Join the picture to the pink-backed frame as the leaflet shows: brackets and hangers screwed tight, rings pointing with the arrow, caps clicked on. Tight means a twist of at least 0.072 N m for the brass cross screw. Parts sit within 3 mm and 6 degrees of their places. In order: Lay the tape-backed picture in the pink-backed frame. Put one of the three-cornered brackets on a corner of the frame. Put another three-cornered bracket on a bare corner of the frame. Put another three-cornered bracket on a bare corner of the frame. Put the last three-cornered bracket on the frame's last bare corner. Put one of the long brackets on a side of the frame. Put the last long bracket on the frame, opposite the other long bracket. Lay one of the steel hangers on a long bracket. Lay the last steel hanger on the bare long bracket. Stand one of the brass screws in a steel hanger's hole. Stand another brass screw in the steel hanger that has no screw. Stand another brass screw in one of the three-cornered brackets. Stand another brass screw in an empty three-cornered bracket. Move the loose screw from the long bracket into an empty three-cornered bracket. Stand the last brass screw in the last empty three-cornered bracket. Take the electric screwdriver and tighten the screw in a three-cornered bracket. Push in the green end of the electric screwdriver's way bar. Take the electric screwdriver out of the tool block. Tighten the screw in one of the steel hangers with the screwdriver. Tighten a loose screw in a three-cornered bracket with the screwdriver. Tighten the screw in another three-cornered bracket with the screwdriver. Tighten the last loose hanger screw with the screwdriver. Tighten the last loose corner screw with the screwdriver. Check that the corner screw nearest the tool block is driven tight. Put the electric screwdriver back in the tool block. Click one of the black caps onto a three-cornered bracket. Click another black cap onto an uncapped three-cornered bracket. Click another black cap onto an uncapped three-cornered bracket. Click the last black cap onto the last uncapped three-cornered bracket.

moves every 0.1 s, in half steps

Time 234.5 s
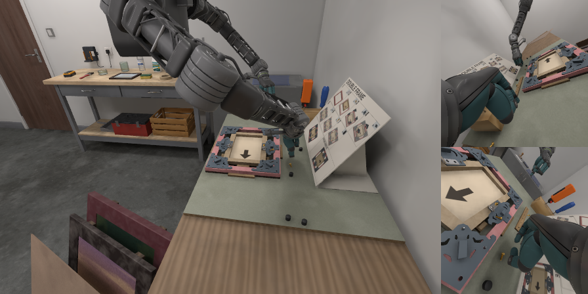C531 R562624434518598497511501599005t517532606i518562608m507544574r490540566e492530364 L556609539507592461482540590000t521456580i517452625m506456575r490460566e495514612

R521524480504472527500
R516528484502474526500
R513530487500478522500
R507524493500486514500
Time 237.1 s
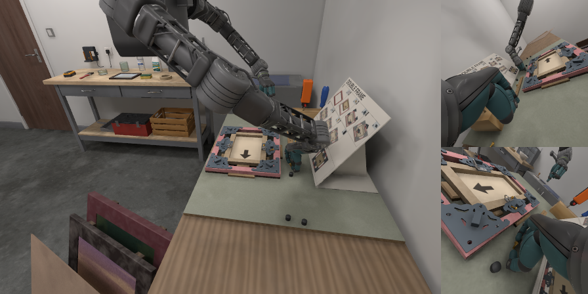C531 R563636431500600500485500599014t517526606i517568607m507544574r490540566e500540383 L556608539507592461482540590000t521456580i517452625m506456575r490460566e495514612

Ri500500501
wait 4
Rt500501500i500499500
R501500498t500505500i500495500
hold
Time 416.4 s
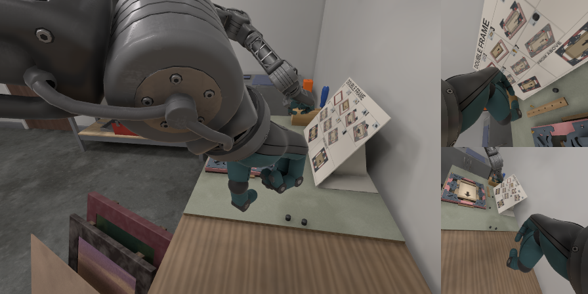C531 R511554304502600503574497567009t517529606i517565608m506543574r490540566e409482266 L573595464494586551401499490005t518468606i518438608m506457574r490460566e516516513

R463478419497496505500e461474515 L503492481496488499500
R464486439498496503500 L503496492
R476494467 L500500500
R491498489499500502500
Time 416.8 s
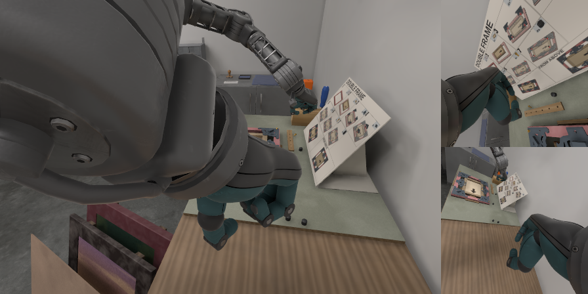C531 R504551290500600501573499569009t517529606i517565608m506543574r490540566e403477269 L574594461491587549401499484005t518468606i518438608m506457574r490460566e517516510

hold
R500500500
hold
hold
B500503505
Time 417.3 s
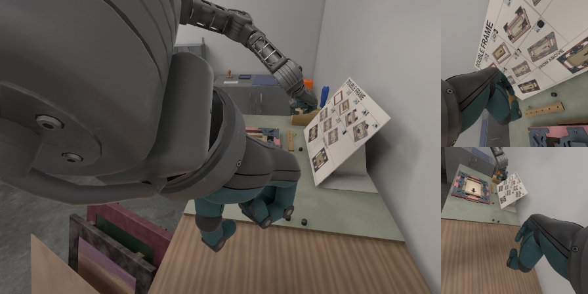C531 R504550290500600501573500568009t517529606i517565608m506543574r490540566e403477269 L574594461491587549401499485005t518468606i518438608m506457574r490460566e517516510

B500513518
B500527536
B501540552
B502547562
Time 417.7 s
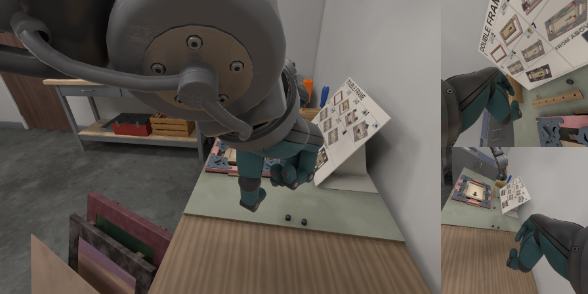C531 R516550306500600501566500575009t517529606i517565608m506543574r490540566e417477276 L570594483487587548403499476005t518468606i518438608m506457574r490460566e510516527

B504547563
B506541556
B506530542
B504516523
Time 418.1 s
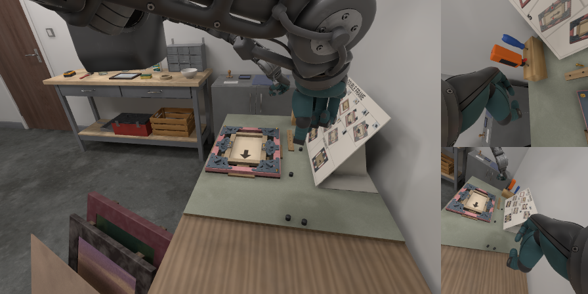C531 R536550339499600501554500584009t517529606i517565608m506543574r490540566e444477292 L562594522480587545408499461005t518468606i518438608m506457574r490460566e494516555

hold
hold
hold
hold
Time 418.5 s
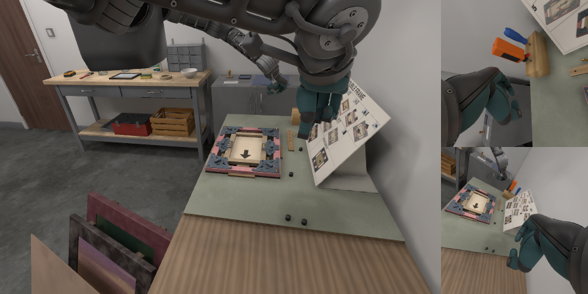C531 R537550340499600500553500585009t517529606i517565608m506543574r490540566e445477294 L561594523479587545409499460005t518468606i518438608m506457574r490460566e493516557

hold
hold
hold
R500504500 L500504500
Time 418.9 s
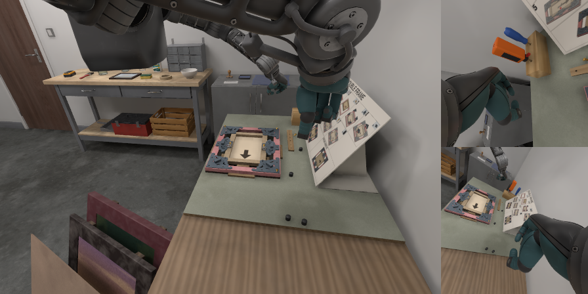C531 R537550341500600501553500585009t517529606i517565608m506543574r490540566e445477294 L561594524479587545409499460005t518468606i518438608m506457574r490460566e493516557

R500514500e500514500 L500514500e500514500
R500528500e500528500 L500528500e500528500
R500540500e500540500 L500540500e500540500
R500548500e503544499 L500548500e501546498
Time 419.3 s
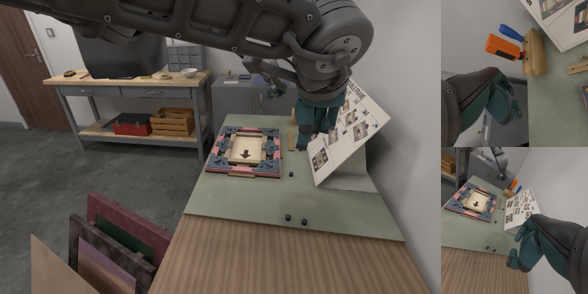C531 R538557341500600501553500585009t517529606i517565608m506543574r490540566e446482294 L561601524479587545409499460005t518468606i518438608m506457574r490460566e493521557

R500552500e503546499 L500552500e501548498
R500552500e500546500 L498552499e500548500
R500546500e500546500 L500546500e500546500
R500546500e500546500 L500546500e500546500
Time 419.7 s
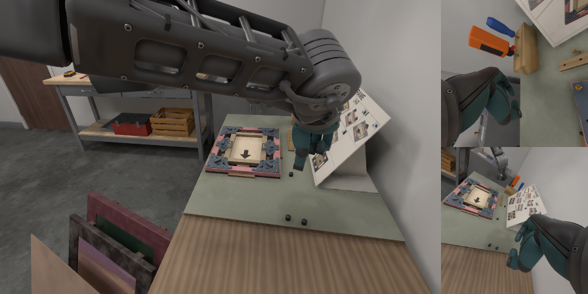C531 R538567341500600501553500585009t517529606i517565608m506543574r490540566e446492294 L561611524479587545409499460005t518468606i518438608m506457574r490460566e493532556

R500544500e500546500 L500544500e500544500
R500544500e500544500 L500544500e500544500
R500540500e500542500 L500542500e500544500
R498542499e500542500 L500542500e500544500
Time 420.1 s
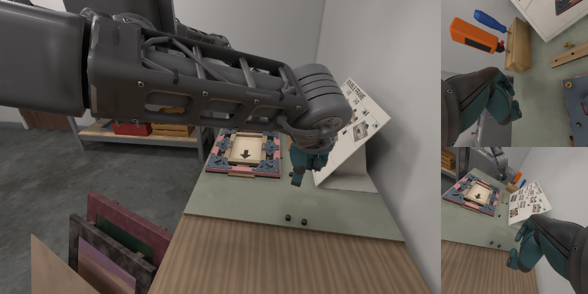C531 R538577341499600501553500585009t517529606i517565608m506543574r490540566e446501294 L561620524479587545409499459005t518468606i518438608m506457574r490460566e493541556

R500542500e500542500 L500542500e500542500
R500542500e500542500 L500540500e500542500
R500542500e500542500 L500540500e500542500
R500536500e497542501 L500536500e499540502
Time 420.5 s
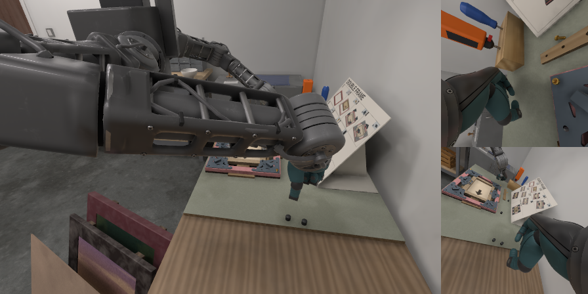C531 R538585341499600501553500585009t517529606i517565608m506543574r490540566e446510293 L561629524479587545409499460005t518468606i518438608m506457574r490460566e493550556

R500524500e497536501 L500526500e501532503
R500510500
R500502500
hold
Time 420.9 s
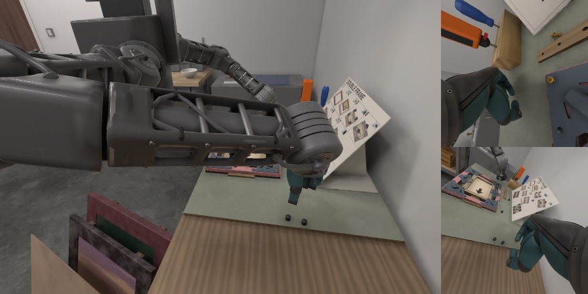C531 R537587341500600501553500585009t517529606i517565608m506543574r490540566e445514294 L561631524479587545409499460005t518468606i518438608m506457574r490460566e493553557

hold
hold
L506492492498492499500t500503500i499497500
L511484483495484497500
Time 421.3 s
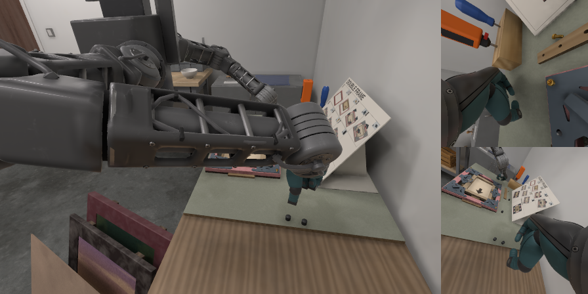C531 R537587341499600501553500585009t517529606i517565608m506543574r490540566e445514294 L561630523478587543410499456007t518469606i518437608m506457574r490460566e494554556

L517480475493474496500
L519484472491468496500
L520488467490466493500
L521492469490466493500
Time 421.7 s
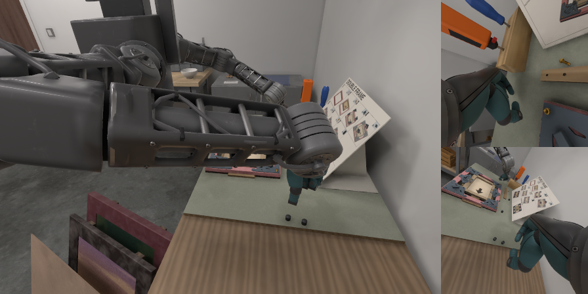C531 R537587341500600501553500585009t517529606i517565608m506543574r490540566e445514294 L565627516473591532422499437010t518471606i517435608m506457574r490460566e499555551

L520494467493466493500
L521494469493466493500
L520496467492466490500
L519498469492466490500e526506462
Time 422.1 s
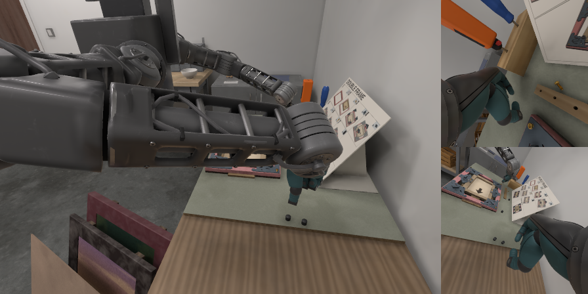C531 R537587341500600501553500585009t517529606i517565608m506543574r490540566e445514294 L569626509472594520440499420010t518471606i517435608m506457574r490460566e504559543

L519500469494466491500e525508459
L520500467494466491500e522512457
L518502466495466489500e520514456
L518504466495464489500
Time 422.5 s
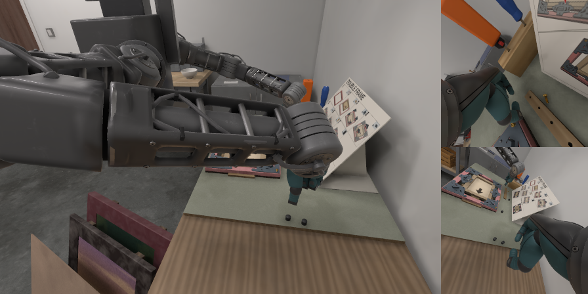C531 R537587341499600501553500585009t517529606i517565608m506543574r490540566e445514294 L573626502474596509461499408010t518471606i517435608m506457574r490460566e508561534

L520504467498464489500
L519506469498466489500
L517508468498468489500
L516512470498468489500
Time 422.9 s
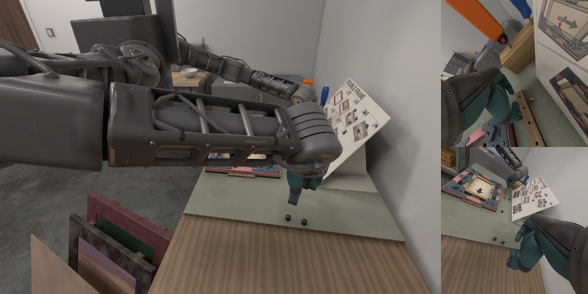C531 R537588341499600501553500585009t517529606i517565608m506543574r490540566e445514294 L577628495480598502485499401010t518471606i517435608m506457574r490460566e512563525

L514516473500472490500
L510518478500478493500
L505512489501488496500
L502504497
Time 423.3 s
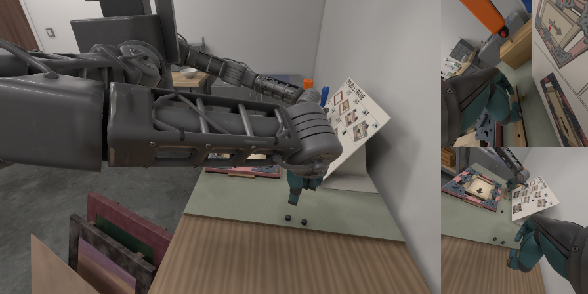C531 R537587340499600501553500585009t517529606i517565608m506543574r490540566e445514294 L579631491484599500499499400010t518471606i517435608m506457574r490460566e513565517

hold
hold
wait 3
L502502501499500497500
L503504499499500494500
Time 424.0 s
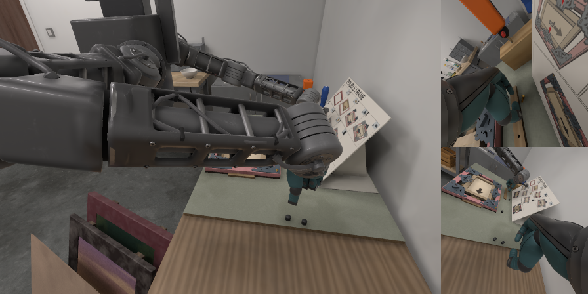C531 R537587341500600501553500585009t517529606i517565608m506543574r490540566e445514294 L579631491485599500498499400010t518471606i517435608m506457574r490460566e513565517

L504508498498500492500
L506508499500502490500
L506508499500502490500
L506508499500502490500
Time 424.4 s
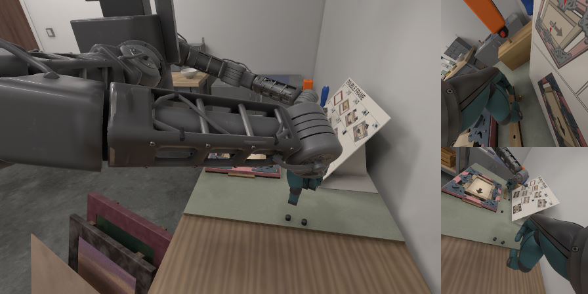C531 R537587341500600501553500585009t517529606i517565608m506543574r490540566e445514294 L580632491491600499497499400010t518471606i517435608m506457574r490460566e512566519

L506510499500500490500
L504510501501500491500
L503510499500500493500
L503510499
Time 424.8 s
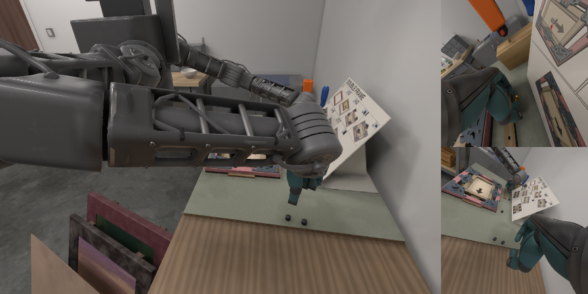C531 R537587341500600501553500585009t517529606i517565608m506543574r490540566e445514294 L582635491498600499497499400010t518471606i517435608m506457574r490460566e511568519

L502508501
L500508500
L498510499
L498510499
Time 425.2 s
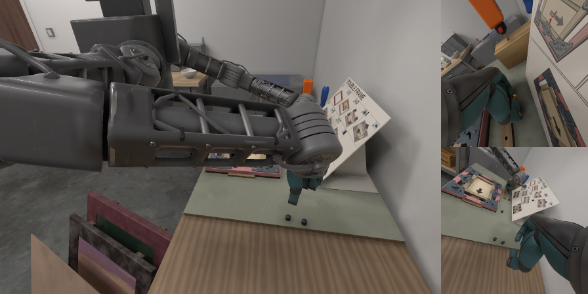C531 R537587341500600501553500585009t517529606i517565608m506543574r490540566e445514294 L582636491498600499497499400010t518471606i517435608m506457574r490460566e511568519

L500500500
hold
hold
L500500500
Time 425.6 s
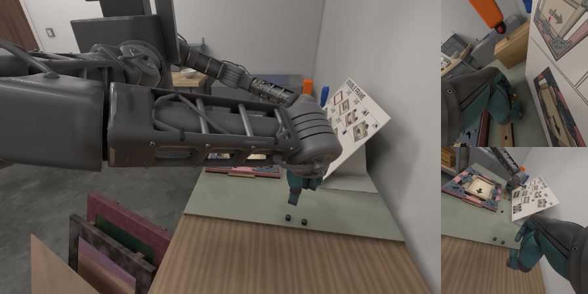C531 R537588341500600501553500585009t517529606i517565608m506543574r490540566e445514294 L582636491498600499497499400010t518471606i518435608m506457574r490460566e511568519

hold
hold
Lt500499500i500501500
Lt500495500i501505500
